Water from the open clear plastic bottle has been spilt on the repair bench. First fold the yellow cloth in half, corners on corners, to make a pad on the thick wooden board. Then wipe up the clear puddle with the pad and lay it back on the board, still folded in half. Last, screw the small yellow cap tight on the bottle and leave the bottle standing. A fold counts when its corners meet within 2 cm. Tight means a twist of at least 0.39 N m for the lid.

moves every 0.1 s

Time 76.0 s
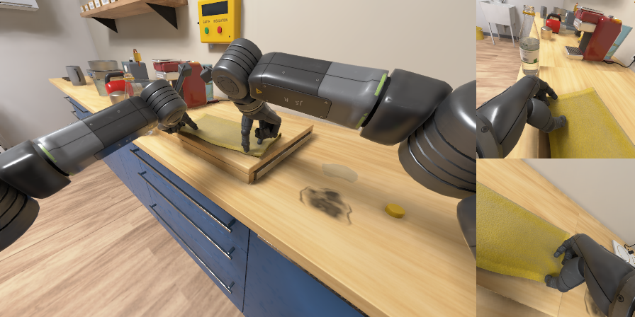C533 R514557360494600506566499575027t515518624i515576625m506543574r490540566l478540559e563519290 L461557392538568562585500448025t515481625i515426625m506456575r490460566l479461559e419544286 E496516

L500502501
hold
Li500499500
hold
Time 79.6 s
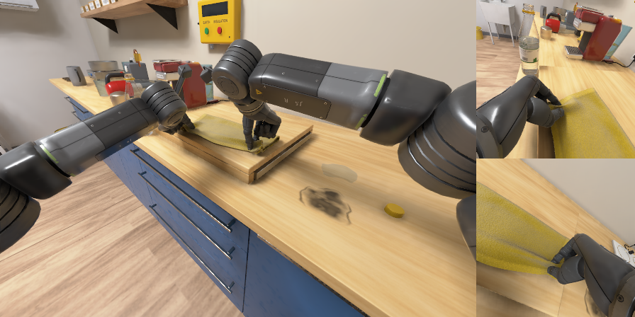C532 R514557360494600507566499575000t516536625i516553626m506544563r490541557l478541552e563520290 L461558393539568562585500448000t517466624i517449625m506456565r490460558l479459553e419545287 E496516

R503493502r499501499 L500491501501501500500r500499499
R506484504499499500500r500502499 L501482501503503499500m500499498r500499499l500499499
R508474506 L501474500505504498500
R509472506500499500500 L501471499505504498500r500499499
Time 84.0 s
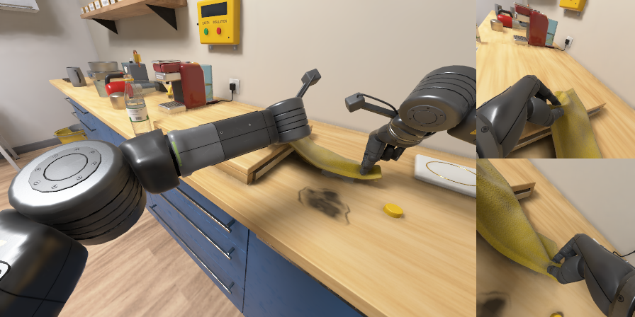C532 R583565342497600503549499587000t517536624i516554626m506545563r490543556l478542551e623533260 L537554375556561556567507426000t517465624i517449625m506455563r490457556l478458551e459537289 E496516

R491506497499498500500 L493506496495497503500
R485503503 L485503503497498501500
R481501507 L481502507
R480500509 L480501509
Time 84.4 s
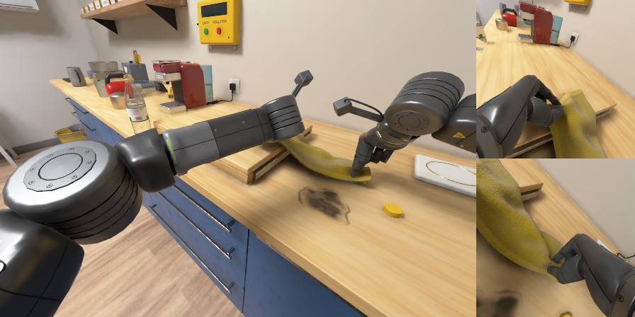C532 R578566344496600502548500588000t517536624i516554626m506545563r490543556l478542551e621532263 L531556377554564555568505427000t517465624i517449625m506455563r490457556l478458551e457537289 E496516

R480500509e487492513 L480500509
R483500506 L482500506
R487499503501500500500 L487499503
R495500497 L495500497
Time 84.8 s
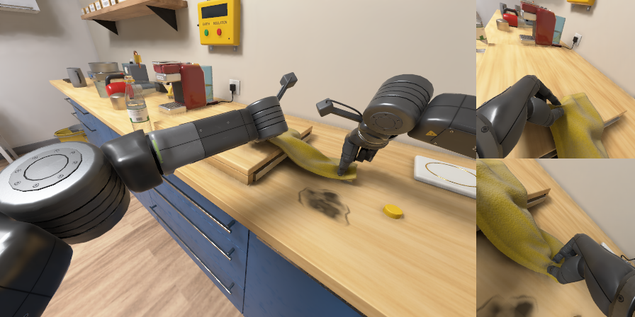C532 R572567347496600502548500588000t517536624i516554626m506545563r490543556l478542551e617530267 L526557380554564555568505427000t517465624i517449625m506455563r490457556l478458551e453538290 E496516

R504499492 L503499492
R511499487i511454468 L510498487
R514498484 L514498484
R514498483 L515498483
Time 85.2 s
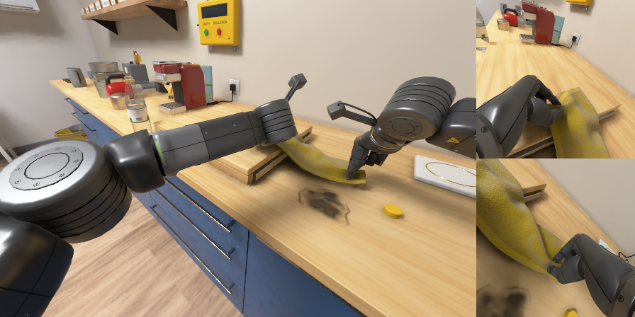C532 R576567342496600503548499588000t517536624i516554626m506545563r490543556l478542551e620532263 L530557375554564555569505427000t517465624i517449625m506455563r490457556l478458551e453537290 E496516

R513499484 L513499483
R509499488 L509499487
R503499492 L503499492i510543469
R494498498 L494499498
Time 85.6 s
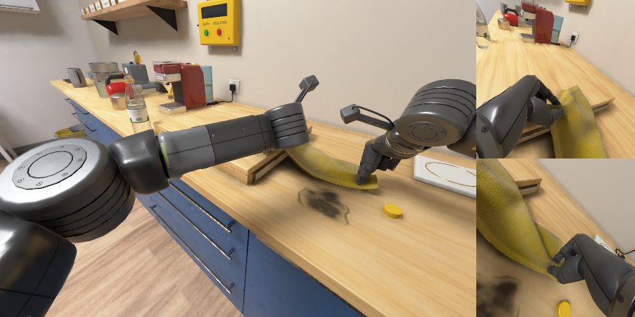C532 R579568338496600503548500588000t517536624i516554626m506545563r490543556l478542551e624534259 L533557371554564555568505427000t517465624i517449625m506455563r490457556l478458551e455536289 E496516

R487498503 L486499503
R482498507 L481499508
R480499509 L480499509
R480499509 L480498508
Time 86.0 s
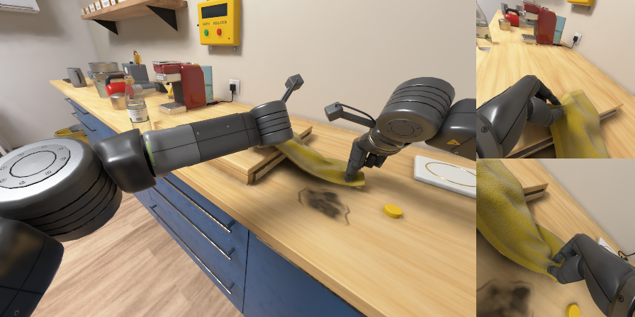C532 R573568341496600502548500588000t517536624i516554626m506545563r490543556l478542551e620532263 L526557374554564555568505427000t517465624i517449625m506455563r490457556l478458551e450537290 E496516

R482499507 L482498506
R488498503 L488498503
R496498497 L496499498
R504499491 L504499491
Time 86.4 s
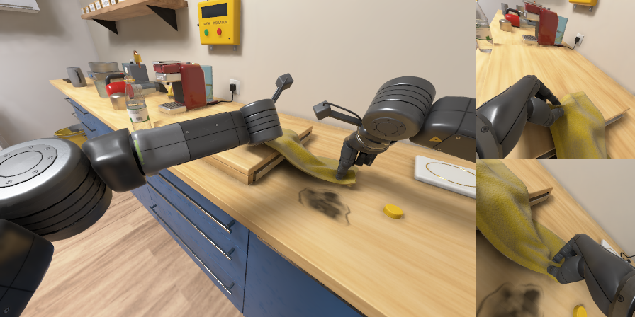C532 R569567342496600502548500588000t517536624i516554626m506545563r490543556l478542551e618531266 L523557375554564555568505427000t517465624i517449625m506455563r490457556l478458551e447537290 E496516

R511499486 L510498486
R514498484 L514498483
R515498484e512504485 L514498483
R512497486e510502486 L513498485
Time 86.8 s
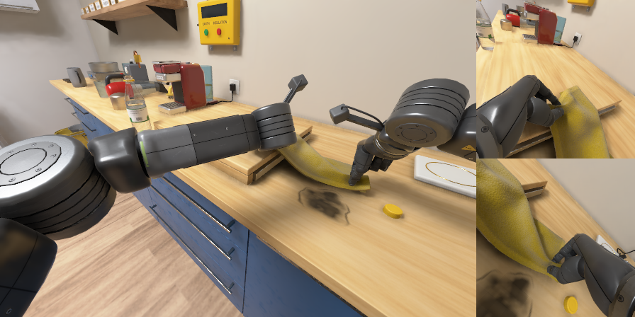C532 R575567336496600503548500588000t517536624i516554626m506545563r490543556l478542551e622532261 L528556369554564555569505427000t517465624i517449625m506455563r490457556l478458551e448535290 E496516

R510496488500501500500 L510496489
R506496492 L506496493
hold
hold
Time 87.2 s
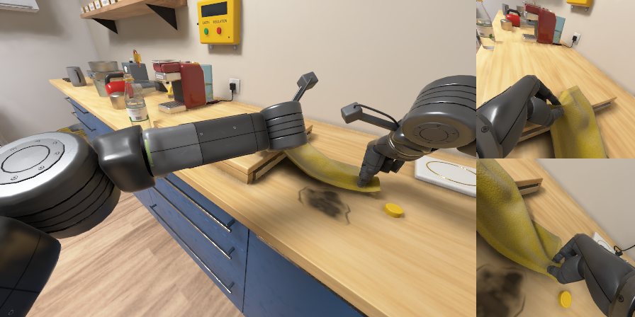C532 R577566334496600503549499587000t517536624i516554626m506545563r490543556l478542551e624533257 L531555367554564555569505427000t517465624i517449625m506455563r490457556l478458551e450535289 E496516

hold
hold
hold
R496492504501502501500 L496492503
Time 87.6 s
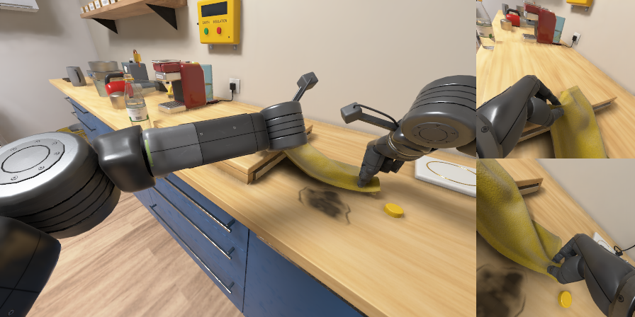C532 R577566334496600503549500587000t517536624i516554626m506545563r490543556l478542551e624533257 L531555367554564555568505427000t517465624i517449625m506455563r490457556l478458551e451535289 E496516

R493484510501505502500 L493484509501500499500
R488477515502507502500 L488478516502500498500
R486473519503508503500 L485476520502500498500
R486467521504509504500 L485472522502500498500
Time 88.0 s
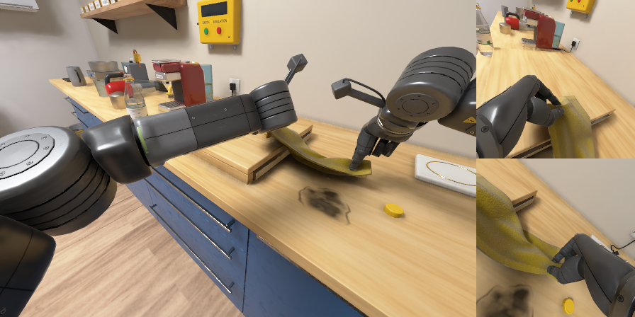C532 R573558340493600506556499583000t517536624i516554626m506545563r490543556l478542551e619528263 L527548373555562556569505427000t517465624i517449625m506455563r490457556l478458551e450533289 E496516

R489461521503510504500i511454468 L487469521502500498500
R490456519504511504500 L489468520502500498500
R490452519504511504500t505544474 L490467520502500497500
R487454520504510504500e468476513 L487469520503500497500
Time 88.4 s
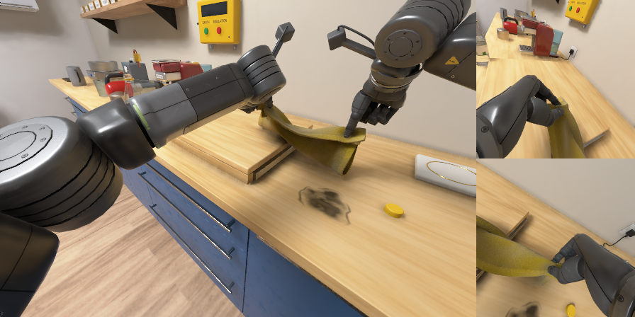C533 R569539350488599512569499572000t516537624i516554626m506545563r490543556l478542551e609520269 L522534383557559558569505427000t517465624i517449625m506455563r490457556l478458551e453530287 E496516

R483460521504509503500 L482473521504500498500
R474470523506506501500 L472481524507500497500
R466482525506503500500 L462489527510499496500i510543469
R459490527506500499500 L454496530512499496500
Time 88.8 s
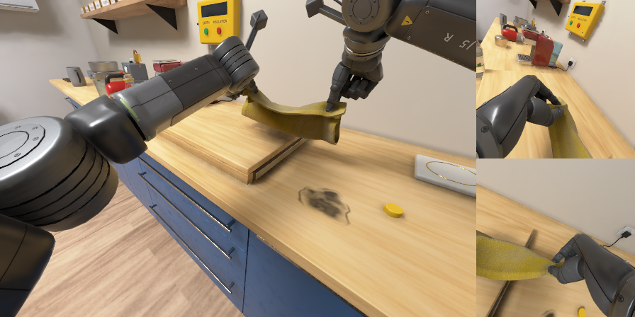C532 R557529360487597520574496567000t516537624i516555626m506545563r490543556l478542551e594512275 L510527394559550564569509428000t517465624i517449625m506455563r490457556l478458551e452530287 E496516

R455493528506499498500 L452498530512499496500
R455494527507499498500 L451499529513499496500
R455495527507499498500 L451498528513499496500
R457495526507499498500 L454499527513500497500
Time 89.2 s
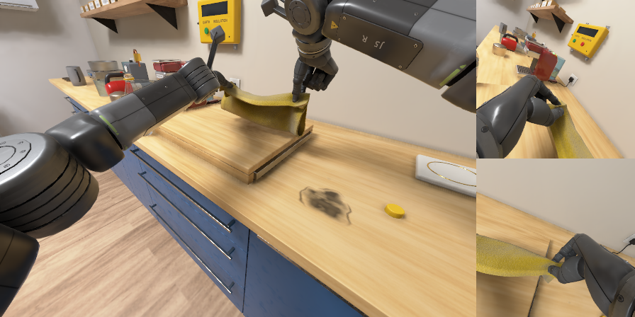C533 R540527373490595528573488567000t516538624i516555627m506545563r490543556l478542551e576511282 L491526407560535572571518432000t517464624i517449626m506455563r490457556l478458551e443535289 E496516

R460495524506499498500 L457499526512500497500
R470496518505499499500 L466500520509499497500
R480497511503499499500 L478499512506499498500
R492497504 L490498504
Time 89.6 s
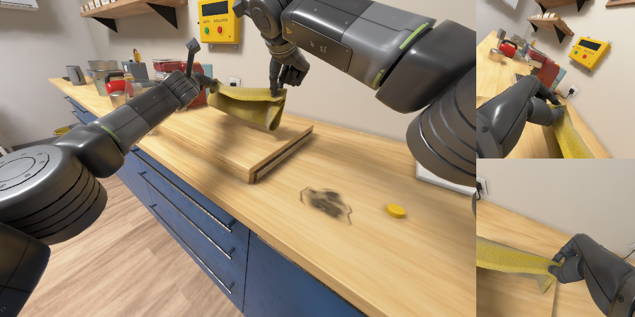C533 R528526380491594532572483568000t516538624i516555627m506545563r490543556l478542551e560513286 L479526416561525575571524434000t517464624i517449626m506455563r490457556l478458551e444539290 E496516

R498498500
R501499498501500500500
hold
L499500497501500500500
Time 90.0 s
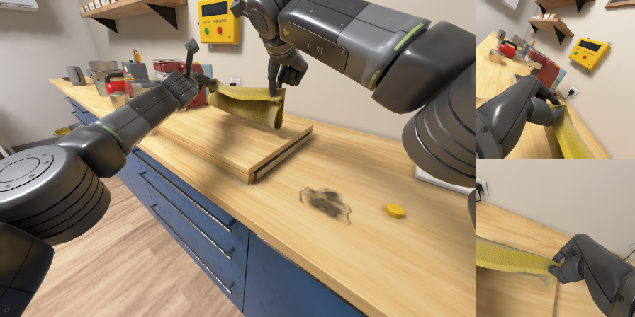C533 R528526380491594533572483567000t516538624i516555627m506545563r490543556l478542551e558513286 L479526416561525575572524434000t517464624i517449626m506455563r490457556l478458551e445540290 E496516

hold
hold
hold
hold
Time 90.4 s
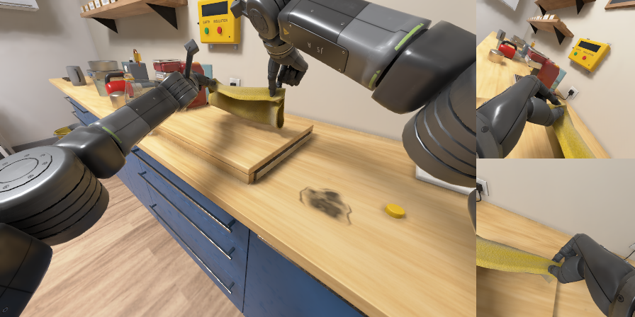C533 R528526380491594533572483567000t516538624i516555627m506545563r490543556l478542551e558513286 L479526416561524575571524434000t517464624i517449626m506455563r490457556l478458551e444540290 E496516

hold
L501499495
R501498498
hold
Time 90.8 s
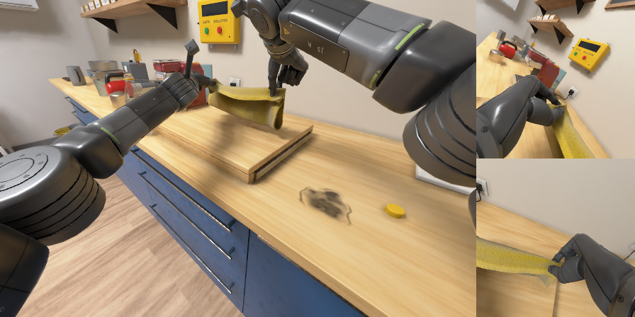C533 R528526380491594533572483567000t516538624i516555627m506545563r490543556l478542551e558513286 L479526415561524575572524434000t517464624i517449626m506455563r490457556l478458551e443540290 E496516

hold
R500499498
hold
hold
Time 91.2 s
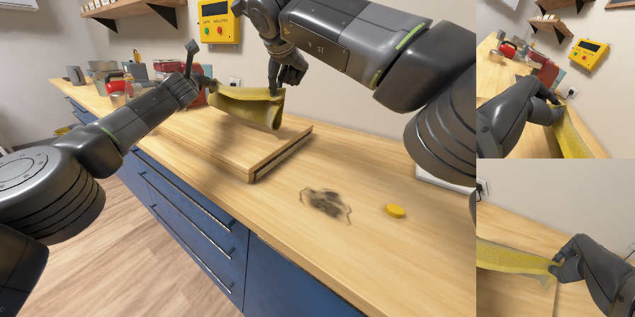C533 R528526380491594533572483567000t516538624i516555627m506545563r490543556l478542551e559513286 L479526415561524575571524434000t517464624i517449626m506455563r490457556l478458551e443540290 E496516

hold
hold
hold
hold
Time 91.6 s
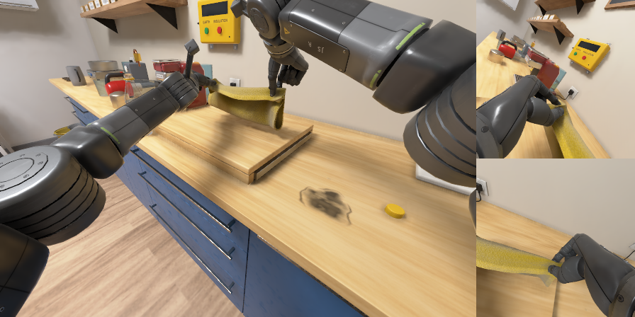C533 R528526380491594533572483567000t516538624i516555627m506545563r490543556l478542551e559513286 L479526415561524575571524434000t517464624i517449626m506455563r490457556l478458551e443540290 E496516

hold
hold
hold
hold
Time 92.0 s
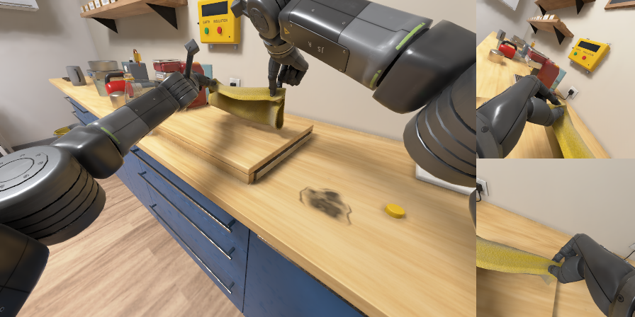C533 R528526380491594533572483567000t516538624i516555627m506545563r490543556l478542551e559513286 L479526415561524575571524434000t517464624i517448626m506455563r490457556l478458551e443540290 E496516

hold
R500508498499500501500 L499508497499500501500
R499518497499501501500 L498517496
R498528495498501501500 L495528495497499503500
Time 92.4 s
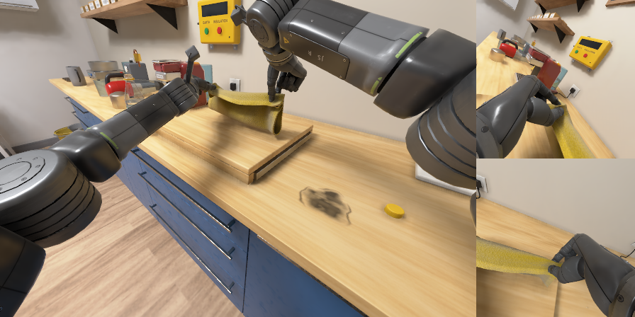C533 R528531380491594532572484567000t516538624i516555627m506545563r490543556l478542551e560514287 L478531415561526575571524434000t517464624i517448626m506455563r490457556l478458551e441541290 E496516

R495532492497501501500 L493531492495498505500
R489528485496502502500 L489526487491498508500
R484521479496502502500 L486519483488498510500
R481516476496502502500i511452468 L484514481487498511500
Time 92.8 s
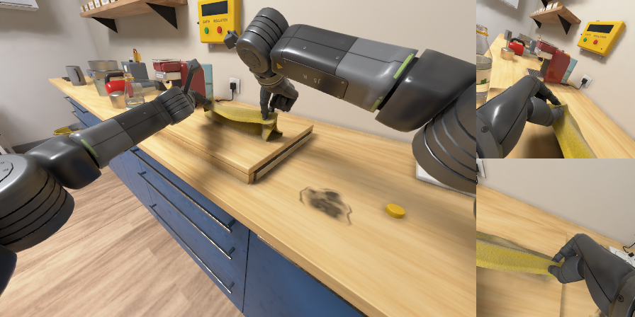C533 R523542373489595528574489566000t516538624i516555627m506545563r490543556l478542551e564516288 L474542410554542572571524433000t517464624i517449626m506455563r490457556l478458551e431542289 E496516

R482515476495502501500 L484513481487498511500
R482514477495502501500 L485511483489497511500
R481511477496502501500 L485509483492497511500
R482508477496502501500 L485506483495496511500
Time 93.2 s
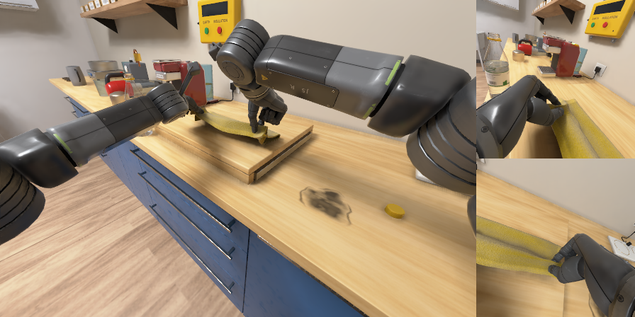C533 R515548364489597523576494564000t516539624i516556627m506545563r490543556l478542551e563517288 L468548403544559568570525433000t517464624i517449626m506455563r490457556l478458551e424539287 E496516

R482506476496501501500 L485505483497496511500
R483505477496501501500 L486505484498496510500
R484506479496501501500 L487505486498496510500
R489507485496501501500 L490506490498496507500
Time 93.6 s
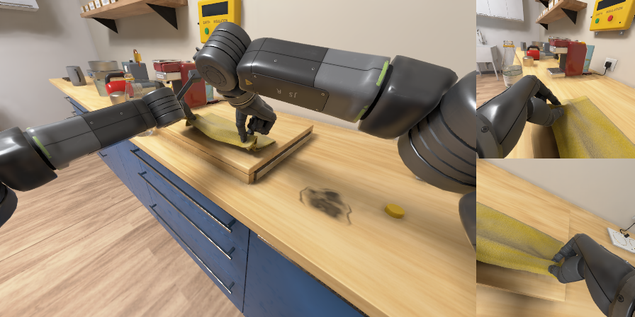C533 R508551356488598518577498563000t516539624i516556627m506545563r490543556l478542551e561516288 L462551397532566568569533436000t517464624i517448626m506455563r490457556l478458551e419537285 E496516

R495508492 L494507495499498505500i510544469
R500507498499501500500 L497507499
R502505500 L498505500500499501500
hold
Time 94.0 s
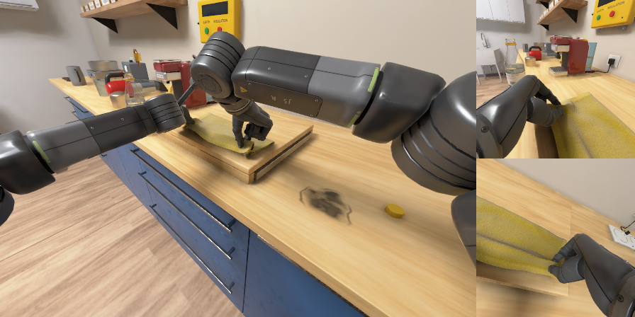C533 R507554355488598517578499563000t516539624i516556627m506545563r490543556l478542551e560518289 L462554397529567568569534436000t517464624i517448626m506455563r490457556l478458551e417538284 E496516

hold
hold
hold
L499499501
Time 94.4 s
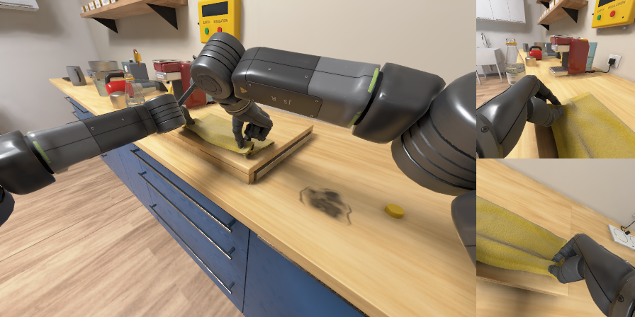C533 R507554355488598517578499563000t516539624i516556627m506545563r490543556l478542551e560518289 L462554397529567568569534436000t517464624i517448626m506455563r490457556l478458551e417538284 E496516

R503500500
R504502501 L500499501
R505504502 L500499501
R505506502 L501500501
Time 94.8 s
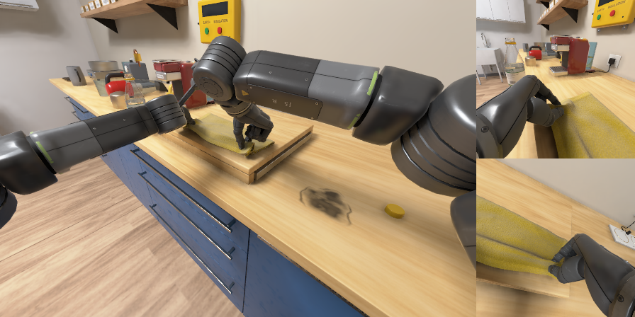C533 R507555356488598517578499563000t516539624i516556627m506545563r490543556l478542551e560518289 L462554397529568568569534436000t517464624i517448626m506455563r490457556l478458551e418538285 E496516

R505505502 L501500501
R504504502
L500499500
hold
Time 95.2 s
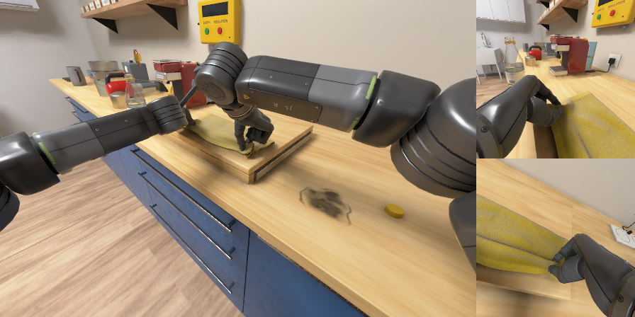C532 R508557357488598517578499563000t516539624i516555627m506545563r490543556l478542551e561519290 L462555397529567568569534436000t517464624i517448626m506455563r490457556l478458551e418538285 E496516

hold
hold
hold
Rt506541476i511453468 Lt504458476i510543469
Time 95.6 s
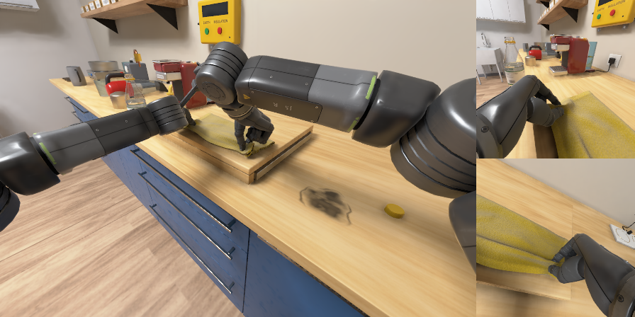C532 R508557357488598517578499563000t516539624i516555627m506545563r490543556l478542551e561519290 L462555397529567568569534436000t517464624i517448626m506455563r490457556l478458551e418539285 E496516

Rt504528486i507466481m500500502r500499502l500499501 Lt502470485i506531482m500501503r500501502l500501501
Rt500501498i501494496m500499506r500499504l501499503 Lt499497498i501502497m500501506r500501503l501501503
Rt499481500i499519499m500497509r500497507l501498507 Lt498516500i498478500m500502508r500502508l501503506
Rt500479500i499523499m500499506r500498508l501498506 Lt498519500i498474499m500501508r500502507l501502507
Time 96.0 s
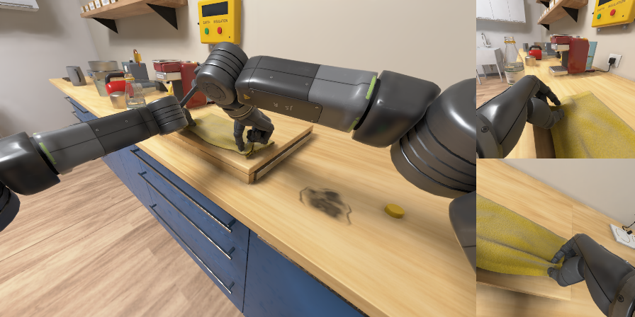C533 R508557357488598517578499562007t516530624i516562625m507543570r490541561l479540556e561519290 L462555397529568568569534437009t516471624i516439625m507457570r490459562l479461555e418539285 E496516

Rt499479500i499525499 Lt498520500i498475500
Rt499484499i499517498m500500502r500500502l500499502 Lt499509500i499490500r500501503
Ri499511498m500501503r500500501l500500502 L502498499t499505500i500499500m500499502r500500502l500500501
hold
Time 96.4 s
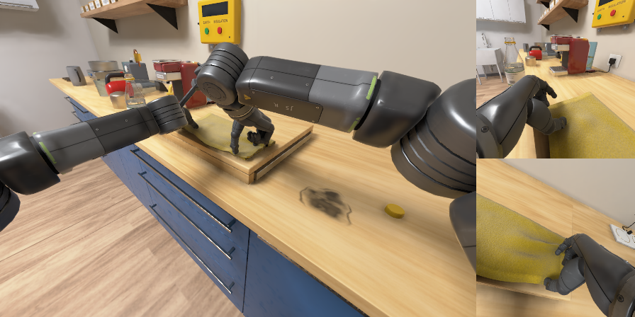C533 R508557357488598516578499563037t515511623i515583623m506543573r490540565l479539559e561519290 L462555398529567568569534437029t515484624i515423625m506457574r490460566l479461559e419538285 E496516

Rt501513500i501492501m500501501l501500500 L501499499499500500500i500502500
Rt503532495i503473497m500500498r500501498l500500498 L501499499499500499500t500501500
Rt504546487i505458489m500500497r500500497l501500497 L501498499498500498500t500501501
Rt504539485i505462486m500500497r500500497 L501498499498500497500t500500501
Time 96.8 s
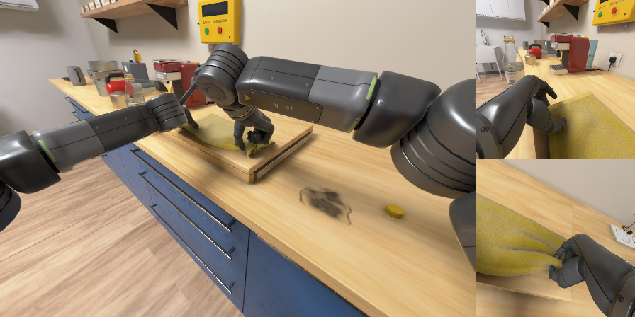C533 R508557357488598517578499563000t517538620i517560621m507544571r490540563l479539557e561519290 L462555398530568566570531436029t515484624i515424625m506456574r490460566l478461559e419538285 E496516

Rt502522492i503480493m500500497r500500497l501501497 L500498499497500497500
Rt501514495i501487496m500500497r500500497 L500498499497500497500
Rt500508498i500493498m500500497r500500497l500500498 L500498499498500497500
Rt498503500i497497500m500500497r500500497l500500498 L500498499498500497500t499500500
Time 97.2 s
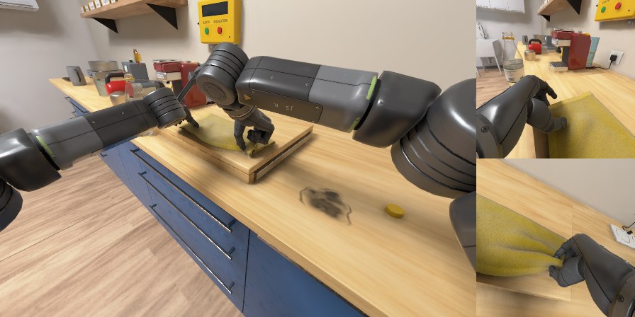C533 R508557357488598517578499563000t516538621i517561623m507544568r490540560l479540555e561519290 L462554397533569564571526435029t515484625i515424625m506456574r490460566l479461559e419538285 E496516

Rt500501501i499499501m500500497l500500498 L500498499497500498500t500499500
R501498499t500500501i499500501m500500497r500501497l500501498 L500497499497500498500
R504491502t500500501m500501498r500501499 L498491498497500496500
R508483505m500501500r499502500l500501500 L495485498496500495500
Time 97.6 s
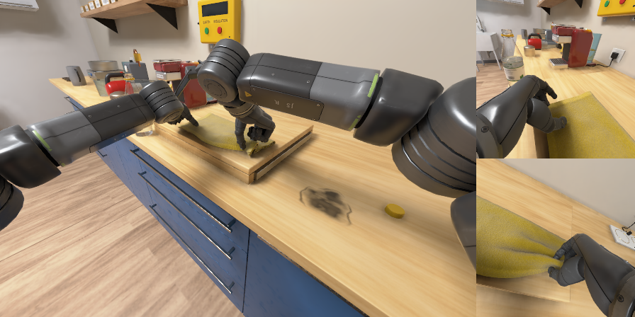C533 R509555358488598516578499563003t515535623i516562624m507544565r490541558l479541552e561519289 L462553397537571560572519434028t515483625i515424625m506456574r490460566l479461559e420537285 E496516

R512473508t500500501i500501500m500500502r499501502l500500502 L491476497495500494500
R514468509m500499504r500500503 L490473496495500494500
R513469509m500499504r500499503l500499503 L490474496495500495500
R511476507t500499500m500500504r500499503 L493481497496500496500
